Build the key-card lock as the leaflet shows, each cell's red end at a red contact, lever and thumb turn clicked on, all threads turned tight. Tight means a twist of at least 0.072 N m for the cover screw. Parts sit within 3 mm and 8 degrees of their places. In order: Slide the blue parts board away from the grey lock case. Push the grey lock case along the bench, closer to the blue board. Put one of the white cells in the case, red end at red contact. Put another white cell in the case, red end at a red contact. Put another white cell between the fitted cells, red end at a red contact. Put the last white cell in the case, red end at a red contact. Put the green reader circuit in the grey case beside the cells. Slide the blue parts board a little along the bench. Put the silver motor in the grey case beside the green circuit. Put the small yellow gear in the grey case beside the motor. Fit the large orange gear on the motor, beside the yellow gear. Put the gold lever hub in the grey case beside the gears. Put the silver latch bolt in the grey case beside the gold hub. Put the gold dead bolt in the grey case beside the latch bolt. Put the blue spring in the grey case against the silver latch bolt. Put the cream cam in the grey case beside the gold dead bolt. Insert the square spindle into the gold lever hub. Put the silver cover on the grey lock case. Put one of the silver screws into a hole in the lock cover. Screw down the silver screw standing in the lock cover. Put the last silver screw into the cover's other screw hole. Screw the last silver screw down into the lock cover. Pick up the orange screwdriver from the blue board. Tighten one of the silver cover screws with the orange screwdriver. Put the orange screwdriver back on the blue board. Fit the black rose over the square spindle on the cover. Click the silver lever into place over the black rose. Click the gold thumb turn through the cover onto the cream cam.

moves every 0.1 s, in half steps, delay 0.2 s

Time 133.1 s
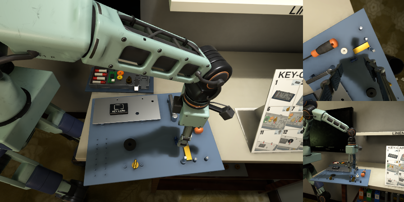C554 R531631310498600500494500400064e456524289

R506518492498494498500
R500506500
hold
R500500502500500500500
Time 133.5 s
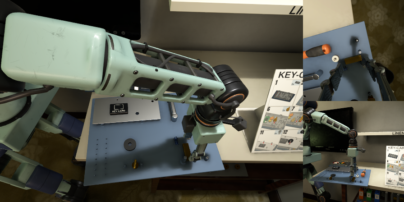C554 R536634302499600500511500401064e458529285

hold
R500500500500498500463
R500500500500488500500
R500500500500472500500
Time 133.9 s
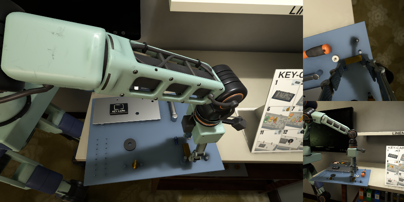C554 R536635302499600500511500401064e458529286

R500502500500448500500e499514482
R500504500500426500500
R500504500500414498500
R500502500500410498500
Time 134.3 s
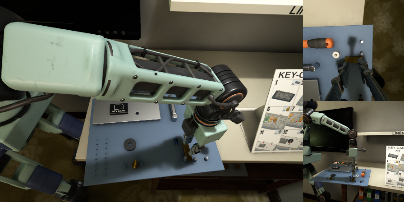C554 R536635302499600499540500408027e458531284

R500502500500410500500e499522476
R500504500500410500500
R500504500500412500500
R500502502500420500500
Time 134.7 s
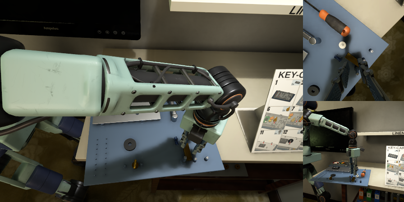C554 R536636302500600500589500454027e458535279

R502502502500440500500e499518486
R500502500500460500500
R500500498500482500500
R500500500
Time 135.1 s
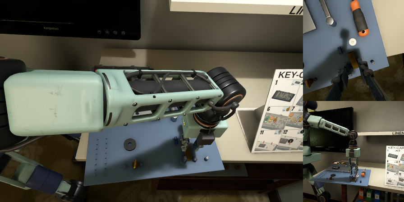C554 R536636303500600500600500506027e458539275

hold
R500500500500500500500
hold
R500502500
R500514500
R498528500
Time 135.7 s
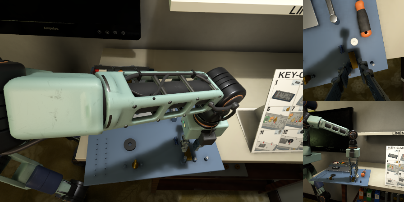C554 R536636302500600500599500511027e458540275

R498540500
R500542500
R500530500
R500516500
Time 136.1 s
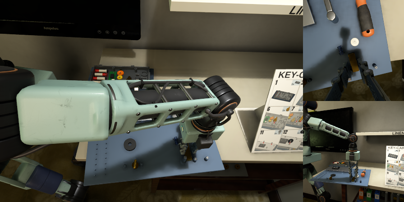C554 R536643302500600500599500511027e459542274

R500506502
hold
R500500500
R500500500500500500489
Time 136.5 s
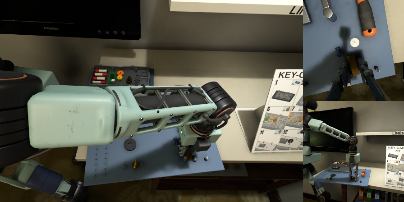C554 R536646303500600500599500511027e460544274

hold
hold
hold
hold
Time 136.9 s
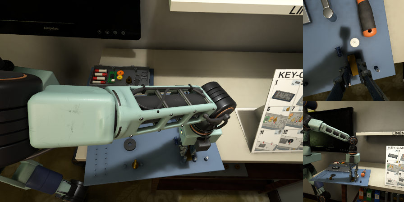C554 R536646302500600500599500511020e460544274

hold
R500486500
R500468500
R500438500e484474499
R498418498500498500500e480468499
R486418493500486500500
